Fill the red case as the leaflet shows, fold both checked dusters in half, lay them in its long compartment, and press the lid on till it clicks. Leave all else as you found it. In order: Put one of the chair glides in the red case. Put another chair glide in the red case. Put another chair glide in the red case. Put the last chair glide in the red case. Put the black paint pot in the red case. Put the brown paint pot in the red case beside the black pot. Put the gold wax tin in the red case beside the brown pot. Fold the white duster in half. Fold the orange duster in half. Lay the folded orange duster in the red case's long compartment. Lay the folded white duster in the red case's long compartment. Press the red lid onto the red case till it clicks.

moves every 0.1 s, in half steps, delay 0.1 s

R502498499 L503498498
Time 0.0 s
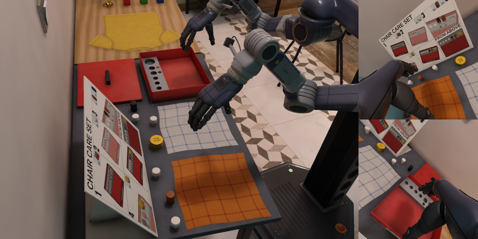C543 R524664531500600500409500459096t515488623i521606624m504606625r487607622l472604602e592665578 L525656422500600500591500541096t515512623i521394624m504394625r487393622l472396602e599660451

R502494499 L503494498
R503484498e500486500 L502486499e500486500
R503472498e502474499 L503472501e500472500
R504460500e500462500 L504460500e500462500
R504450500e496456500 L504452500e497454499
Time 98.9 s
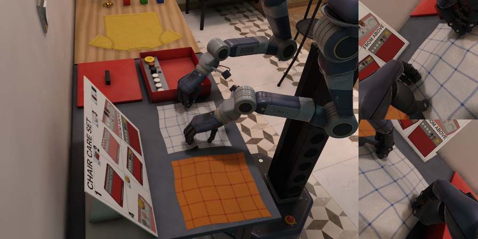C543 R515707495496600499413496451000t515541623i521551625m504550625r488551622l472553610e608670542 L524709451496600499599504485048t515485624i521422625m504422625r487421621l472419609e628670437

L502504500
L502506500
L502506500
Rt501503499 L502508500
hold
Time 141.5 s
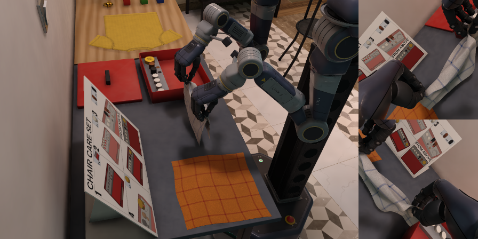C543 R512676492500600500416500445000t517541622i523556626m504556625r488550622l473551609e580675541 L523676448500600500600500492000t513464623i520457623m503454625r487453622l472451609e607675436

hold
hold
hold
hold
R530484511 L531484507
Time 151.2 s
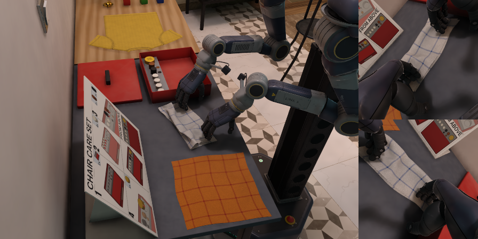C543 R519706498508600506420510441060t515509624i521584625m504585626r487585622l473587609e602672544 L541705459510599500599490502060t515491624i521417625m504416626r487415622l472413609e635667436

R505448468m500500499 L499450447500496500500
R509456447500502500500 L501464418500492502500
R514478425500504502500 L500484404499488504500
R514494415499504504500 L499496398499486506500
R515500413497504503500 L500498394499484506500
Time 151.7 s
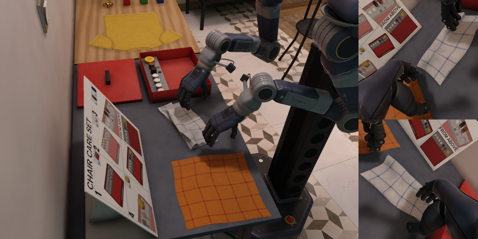C543 R521698482507600505418508443061t515509624i521585625m504585625r487585622l473587609e590674544 L540698437507600501599493510061t515491624i521416625m504415625r487415622l472413609e636667441

R516500415497506503500 L500500394497484503500
R516500415497506505500 L500500396497484505500
R515500413497504505500 L500500396499482506500
R516500414497504505500 L502500396499482506500
R516500415497506503500 L499498398497484505500
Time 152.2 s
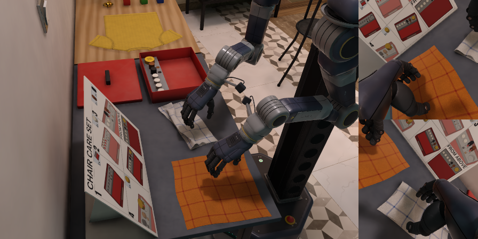C543 R524698457502600503415504447061t515509624i521585625m504585625r487585622l473587609e572674538 L539698407502600501596497526061t515491624i521416625m504415625r487415622l472413609e628669446

R516500415495506503500 L499498398497484505500
R516498415495504505500 L501508400499486504500
R516498415497504505500 L501522408499490504500
R514510423497504503500 L502534433
R514530435 L503546468
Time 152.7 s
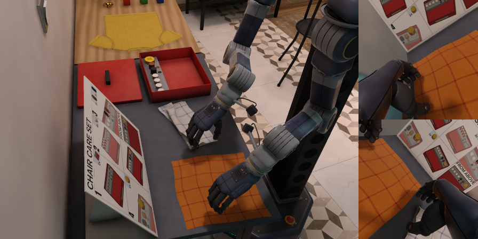C543 R528699434499600501413499451061t515509624i521585625m504585625r487585622l473587609e559669522 L538702382499600500593501536061t515491624i521416625m504415625r487415622l472413609e613674444

R509540457 L502540492498498500500
R505542485
R502532500
L501498504
R502502502
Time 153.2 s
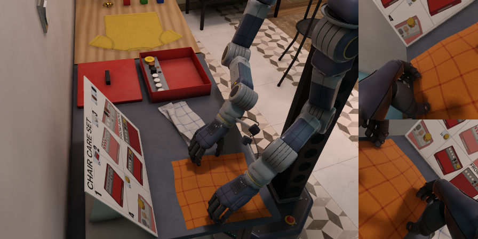C543 R529708428499600501413499451061t515509624i521585625m504585625r487585622l473587609e558668519 L538708381499600500593501537061t515491624i521416625m504415625r487415622l472413609e614674444

hold
hold
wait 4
R502502502 L502502502
R503506503 L502508502
R503506503 L502512502
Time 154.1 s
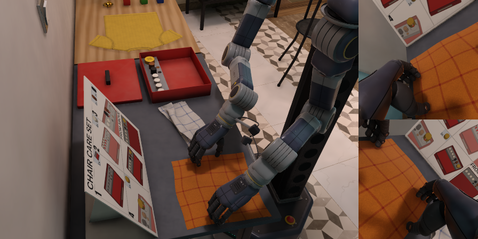C543 R529709428499600500413499451061t515509624i521585625m504585625r487585622l473587609e558668519 L538708381499600500593501537061t515491624i521416625m504415625r487415622l472413609e614673444

R504504501 L502510502
R502504500 L500508502
R500504502 L502508502
R500504502 L502508502
hold
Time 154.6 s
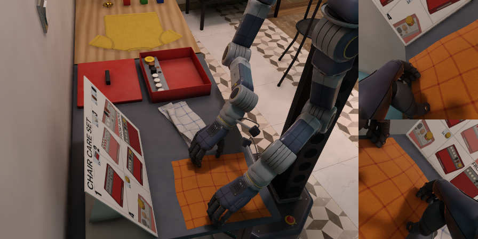C543 R529710428499600500413499451061t515509624i521585625m504585625r487585622l473587609e558668519 L538710381499600499593502537061t515492624i521416625m504416625r487415622l472413609e614673444

Lt501499500
R502504502
Lm500499500
Rt500509500i500492500m500492500r500492500l500492500 Lt501491500i500508500m500508500r500508500l501508500
R502506502t500512500i500488500m500488500r500488500l500488500 Lt500487500i500512500m500512500r500512500l501511500
Ll500510499
R500508502t501507500i500499500m500500499r500496500l500497500 L503510503t501492500i500501500m500501500r500503500l500503499
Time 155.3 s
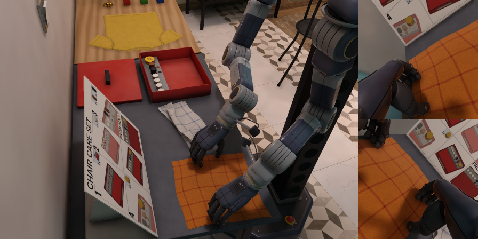C543 R530710428499600500413499451049t515511625i521575625m504575625r487575622l473576609e558668519 L538710381499600499593502537050t514489624i521426626m504422625r487425622l473423609e614673444

Rt501518498i500495499m500499499r500498500l500498500 Lt502481498i499504499m500503499r500502500l500502500
Rt502528495i500490498m500496499 L500510500t503472495i499510498m500505499
Rt502530494i500488498 L498508500t503471494i499512498m500507499l500502500
R496506501t503527494i500490498m500493499r500496500l500496500 Lt503474494i500510498m500509499r500504500l500504500
Ri500492498m500493499r500493500l500493500 Lt499512503i501494501m500503501r501500500l499500500
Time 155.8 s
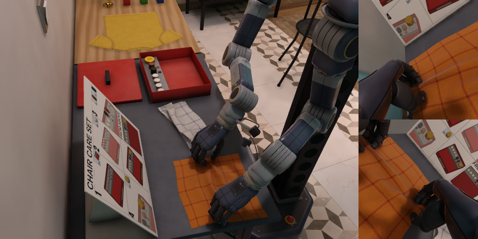C543 R529710427499600500413499451014t516538620i521564623m504570624r487572622l473574609e558668519 L537710380498600499593502537013t517460619i520436624m504427624r487428622l473426609e614673444

R501506504t499483505i500509502m500503502r500501500l500501500 L505508503i501490502r500499500l500499500
R503498503 L503498503500500500500i501489502r500498500
Ri500513503m500506503 Lt499512502i500491502m500499502
Rt499488502i500507501m500504502 Lt499508501i500497501
Rt499490501i500501500m500501500 Lt499507501i500501500
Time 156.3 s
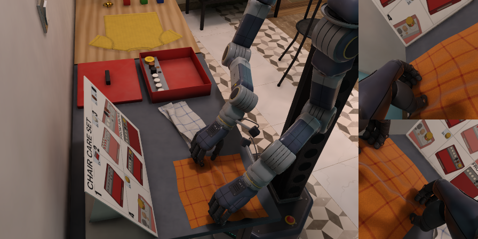C543 R529710427498600500413499451031t515526624i521573626m504572626r487573622l473575609e558668519 L537710380498600499593502537035t515476624i521425626m504429626r487427622l473425609e614673444

Rt499490501 Lt499507501i500503500
Rt499491501 Li500503499m501498500
Rt499491501i500499500
hold
Rm500499500
hold
Rt500493500 Lm499499500
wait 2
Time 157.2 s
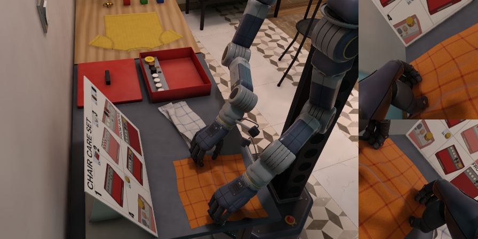C543 R529709427499600500413499451037t515520624i521572625m504572625r487573622l473575609e558668519 L537710380498600499593502537036t515478624i521428625m504427626r487427622l473425609e614673444

hold
Lm500501500
Rt500496501 L507498504500500502500t500515500i500491500m500492500r500491500l500491500
L515490505499500506500t500519500i500489501m500490500r500490500l500492500
Rt500497501 L518486504499500506500t500518499i500491500
L510486502t500505500l500496500
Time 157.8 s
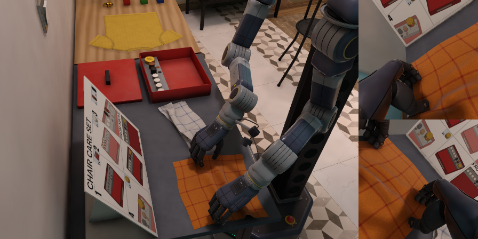C543 R529709427499600500413499451038t515519624i521572625m504572625r487573622l473575609e558668519 L539708381496600499593504537058t515493625i521419626m504419626r487419622l472418609e617673445

Rt501497500 Lt500496500
Lt500493500
Rt501497500 L500502502t500494500
L500504502
Rt501498501 L502504502
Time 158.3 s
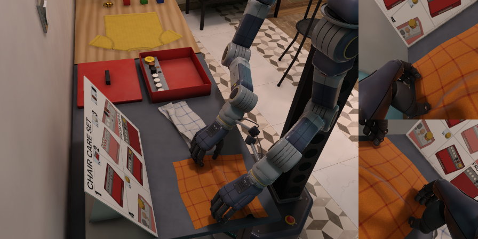C543 R529709427499600500413499451037t515520624i521572625m504572625r487573622l473575609e558668519 L539708381495600499593505537058t515490624i521418625m504417626r487417622l472414609e617673445

L502504502
hold
Rt501498501
Rt501499500
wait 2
L502502502
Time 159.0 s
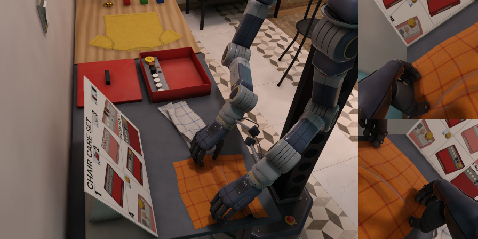C543 R529709427499600500413499451037t515521625i521572625m504572625r487573622l473575609e558668519 L539709381495600499593505537057t515489624i521418625m504417626r487417622l472414609e617673445

L500506502
Rt501499500 L500508502
L502510500
Rt501499500 L502512500
hold
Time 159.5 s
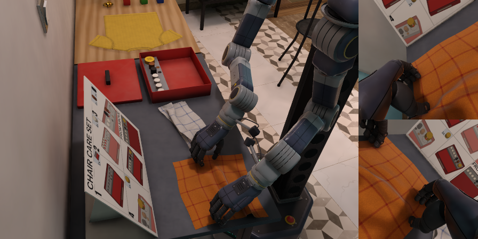C543 R529709428499600500413499451036t515521624i521572625m504572625r487573622l473575609e558668519 L539709381495600499593505537058t515491624i521418625m504417626r487417622l472414609e617673445

Lt501498500
hold
hold
Rt500499501 Lt500491500i500508500m500509499r500508500l500508500
Lt500496500i500501500m500501499r500506500l500507500
Lt501488500i500505500m500502500r500505500
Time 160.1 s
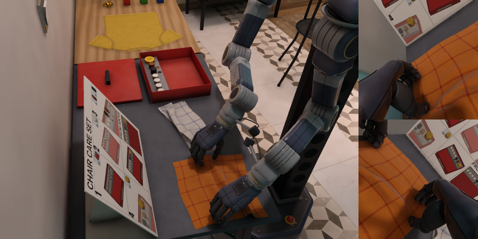C543 R529709428499600500413499451036t515521625i521572625m504572625r487573622l473575609e558668519 L539710381496600499593504537052t514490624i521422625m504422625r487423622l472421609e616673445

Rt500499500 L502508500t502477497i499508499m500503499r500503500l500503500
Lt502470495i499513498m500507499
Lt502471495i499511498m500507499r500503500l500503500
Lt502478495i500510498m500507499r500505500l500505500
L500504502t501488497i500508499m500508500r500507500l500507500
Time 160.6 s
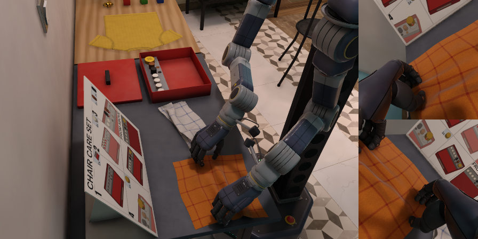C543 R529709427499600500413499451036t515521624i521572625m504572625r487573622l473575609e558668519 L539710381495600499593505537014t516461619i520435623m504428624r487427622l472425609e617673445

L503506503t499517505i501493502m500501502r500501500l500501500
L505508503r500499500
L505510503m501498502
L505512503t499515503i500495501
Lt498517503i500497501
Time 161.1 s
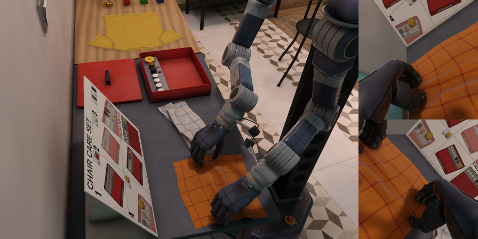C543 R529709427499600500413499451036t515521624i521572625m504572625r487573622l473575609e558668519 L538710380494600498593506537021t516466622i521428625m504431625r487428622l472426609e617673445

Rt501500500 L507514504t498520504
Lt498522504m500496502
Lt498524503
L509516504t498525503i500501500
Lt498527503m500497501
Lt498528502
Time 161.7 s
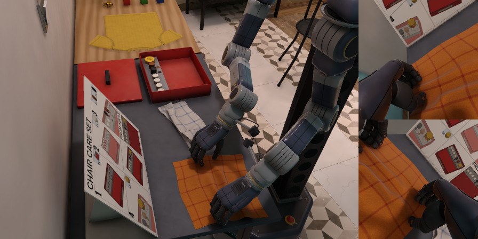C543 R529709428499600500413499451036t515521624i521572625m504572625r487573622l473575609e558668519 L538710380494600498593507537026t516469623i521428626m504429626r487428622l472426609e617673445

R502504502497500503500 L511516504500500500500t498529502i500501500m500497500
R503508503496500507500t500501500 L513516505499500504500t498530502
R503510503496500507500 L515518505499500504500t498530501m500500499
L515518505t499530500m500502499
Lt499529500
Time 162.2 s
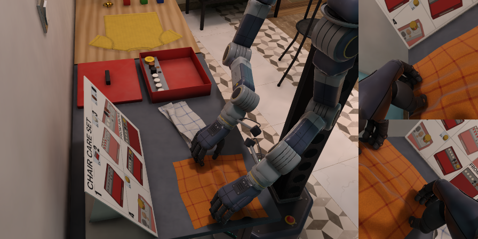C543 R529709428495600498413495451036t515521624i521572625m504572625r487573622l473575609e559669520 L538709381490599497592511537033t514476624i521428626m504427626r487428622l472426609e619672446

Lt499528500
Lt500527500
Lt500526500
L514520503
Rt501502501i500498500m500498500r500498500l500499500 Lt500523500i500503500m500502500r500502500l500502500
R502512502499500504500t500505500i500495500m500495500r500495500l500496500 L514518503500502500500t500504501i500507500m500505500r500505500l500505500
R502510502499500506500i500495500m500495500r500495500 L514518503500502502500t500500501r500505500
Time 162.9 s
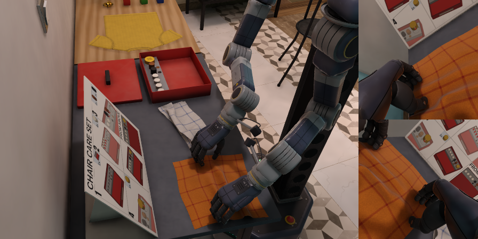C543 R529709427495600498413495451035t515521624i521571625m504571625r487572622l473574609e559669520 L538709381490599497592511537034t515479624i521430626m504429625r487429622l472427609e619672446

R502510502499500506500t501506500i500495500m500495500r500495500l500495500 L514516503499500504500t500499500i500507499m500505500r500505500l500505500
R500510502497500505500i500495500m500495500r500494500l500495500 L508516502499500504500t500499500i500507499m500505500r500505500l500505500
R500510502496500507500t501500500i500495500m500495500r500495500l500495500 L504514501497500505500t500499501i500506500m500505500r500505500l500506500
R498512502496500507500i500495500m500495500r500494500l500495500 L504512501496500507500i500504500m500505500r500505500l500506500
R498512502496500507500i500494500m500495500r500494500l500495500 L502512500498500508500t499499501i500504500m500505500r500506500l501506500
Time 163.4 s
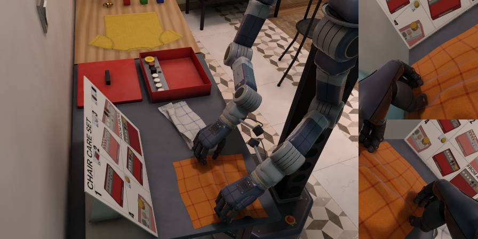C543 R530709428491599495414490451026t514522625i521563626m504563625r487563622l473567609e561670522 L540709381486599495592515536018t516472624i521440625m504437625r487437622l472436609e622671448

R500512502496502507500i500494500m500495500r500494500l500495500 L502514500498500508500t499497501i500505500m500505500r500505500l501506500
R500514502496502509500t501501500i500494500m500495500r500494500l500495500 L500514500497500505500t499496500i500505500m500505500r500506500l500506500
R500514502496500509500i500494500m500495500r500494500l500495500 L500514500497500505500t500495500i500505500m500505500r500506500l500506500
R498514502496500507500i500494500m500495500r500494500l500495500 Lt500494500i500506500m500505500r500506500l500506500
R496514501499500506500i500494500m500494500r500494500l500495500 L498512498t500493500i500506499m500505500r500506500l500506500
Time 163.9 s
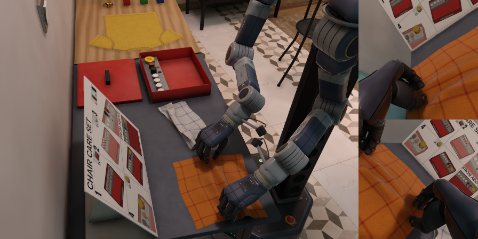C543 R530708428484598491414482451018t514522624i521555626m504555626r487554622l473559609e562671524 L540709381480598493591522536010t515470625i521446626m504445626r487446622l472445610e625670449

R496514501499500504500i500493499m500494500r500494500l500495500 Lt500492500i500507499m500505500r500506500l500505500
Rm500494499l500495500 Lt500491499m500505499
Rt501507500m500499499l500494500 Lt500493499i500501500
Rt501504500i500501500m500499499l500496500 Lt501482495i499506498m500504499
Rt501509500i500499500m500498500l500497500 Lt502473490i498510495m500505497
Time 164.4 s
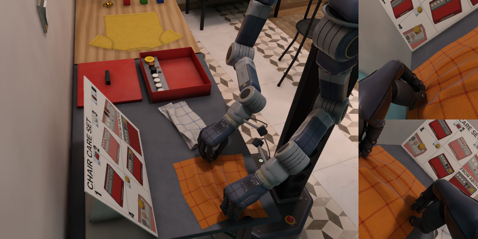C543 R530708428483598490415480451010t514523624i521547624m504548625r487548622l473551610e563671524 L540709381480598493591521536001t516468626i521452625m504451625r487453622l472451610e625670449

Rt502512498i499497499m500497499 Lt503468487i498514494m500507497
Rt503522495i499492497m501495498 Lt503468487
Rt501505500i501500500m500500501 Lm501506497
Rt501511498i500499500m500499500
Rt502517495i499494497m500497499
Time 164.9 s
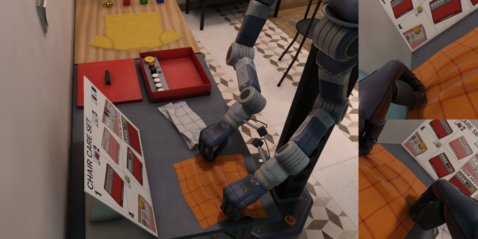C543 R530709428483598490415480451000t515532623i521544623m504545625r487547622l473549610e563671524 L540709381480598493591522536000t515466625i520453625m504453625r487453622l472451610e625670449

Rt503525491i498489495m501494497
hold
hold
Rt503520492
R493502496504502501500t503516494i498493496m499498498r500503500l498503501
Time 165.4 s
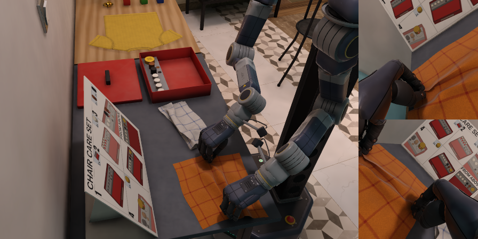C543 R530709428482598490415480451000t515538622i521545624m506544624r487547622l473549610e563671525 L540709381480598493591522536000t515466626i520453625m505452625r487453622l472451610e625670449

R490496492510502500500t501498500i501510502m499514502r499515502l496516503 L495508497504502501500
R490490490511502496500t500477503i502532504m499534503r498531501l498530501 L495506497504502499500
R495486493508502491500t500469503i501534502m499538501r500530500l501531499 L494504499503502495500
R498488500504500489500t500474501i499524500m500526499r502521498 L496504499502500490500
R500492500503500486500i499514497m500512498r502511498l501512498 L496504499503500488500
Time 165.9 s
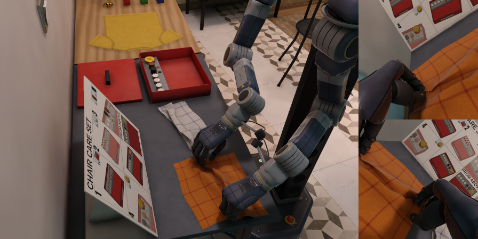C543 R528708426487599498413487452046t515516625i522576627m504578626r486577623l471580611e560669519 L539709381482598496592518536000t515466625i520452625m505453625r487453622l472451610e622671448

R498494502503500486500r501506499l501505499 L498504502503500488500
R498498500503500488500t500499500i500505499 L498504502503500486500
R500500500502500492500 L500504502503500486500
R500500502501500496500 L500502500503500488500
R502502502 L500502500502500490500
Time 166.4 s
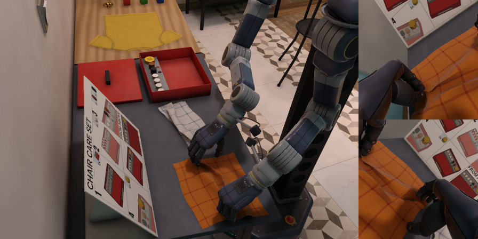C543 R528707426497600500413497451061t515509624i521585625m504584625r488585622l472587609e558668518 L539709381494600499593506537000t515466625i520452625m505452625r487453622l472451610e617673445

hold
R502504502
R502504502
R500504500
R500504500
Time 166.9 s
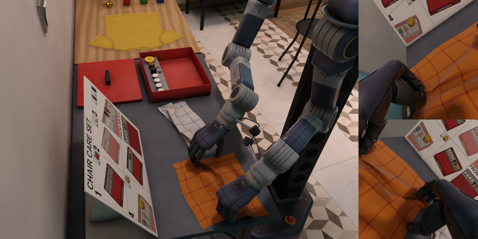C543 R528708427497600500413498451061t515509624i521585625m504584625r488585622l472587609e558668518 L539709381497600499593503537000t515466625i520452625m505452625r487453622l472451610e616673445

R502504500
R502506502
R502506502
R502504502
R502502502
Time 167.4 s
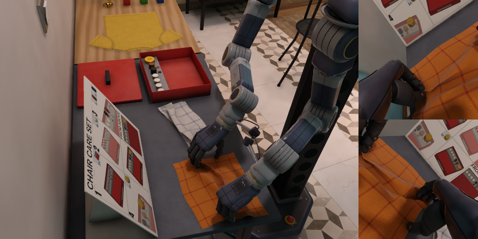C543 R528709426497600500413497451061t515509624i521585625m504584625r488585622l472587609e558668518 L539709381497600499593503537000t515466625i520452625m505452625r487453622l472451610e616673445

hold
hold
R500492502t500509500i500491500m500492500r500492500l500492500
R500484502498498502500t500513500i500487500m500488500r500488500l500489500
R498484500i500487500m500488500r500488500l500490499
R497490497t501503500i500498500m500499500r500494500
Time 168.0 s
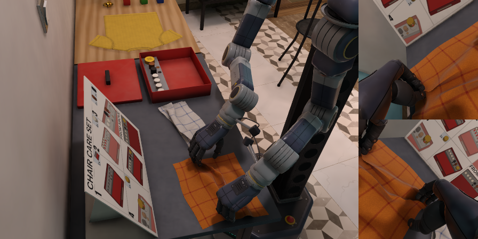C543 R528707426497600499413497451039t515520624i521573625m504574625r488575622l473577609e558668518 L539709381497600499593503537000t515466625i520452625m505452625r487453622l472451610e616673445

R493496496t501513497i500494499m500497499r500495500l500495500
R490498498t500503500i500498500m500497500r500497500l500497500
R490500498t500501500i500499500m500499500r500496500l500496500
R493502496t500507499i500495500m500497500r500496500l500496500
R495506497t500501500i500499500m500499500
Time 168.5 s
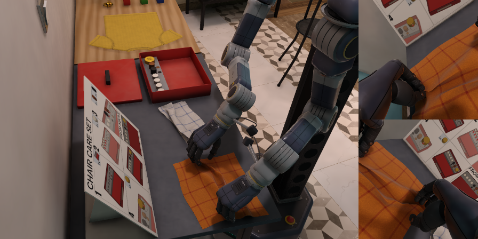C543 R525707425497600499413497451030t515526624i521570625m504572625r488569622l473571609e557667517 L539709381497600499593503537000t515466625i520452625m505452625r487453622l472451610e616673445

R496508499t501510498i500495499m500497499r500502500l500501500
R498506502t500494501i500502500m500499500l500503500
R500504502i500502501
hold
hold
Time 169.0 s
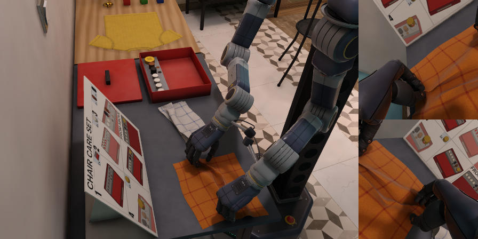C543 R525709425497600499413497451030t515525624i521570625m504570625r488570622l473572609e557667517 L539709381497600499593503537000t515466625i520452625m505452625r487453622l472451610e616673445

hold
R502502500
R502504500
R500504502
R500506502
R502506502
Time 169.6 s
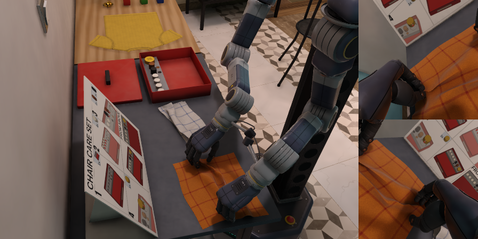C543 R525709425497600499413496451031t515523624i521570626m504569625r488570622l473572609e557667517 L539709381497600499593503537000t515466625i520452625m505452625r487453622l472451610e616673445

R502506502
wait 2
Rt500505501i500494500m500496501r500495500l500495500
hold
Rt500505500i500494500m500495500r500495500l500495500
R500508502t500507500i500494500m500494500r500495500l500495500
